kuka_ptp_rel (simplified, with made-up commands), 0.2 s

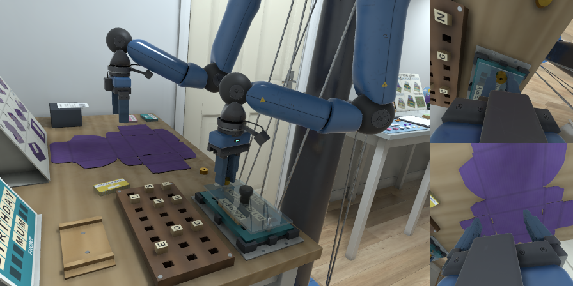R joints 10 9 104 0 -113 -10, 475 -283 111, 0 0 -100, 0 -100 0, 94. L joints -28 -18 119 0 -102 -51, 295 100 41, 0 0 -100, -98 -19 0, 25. Torso joints 790. Base. Camera 663 676 369, -47 -82 -33, -88 46 9

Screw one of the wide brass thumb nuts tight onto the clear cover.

L: PTP_REL {A1 -0.05, A2 0.01, A3 -0.02, A4 -0.03, A5 -0.02, A6 -22.33}
L: GRIP(0.0)
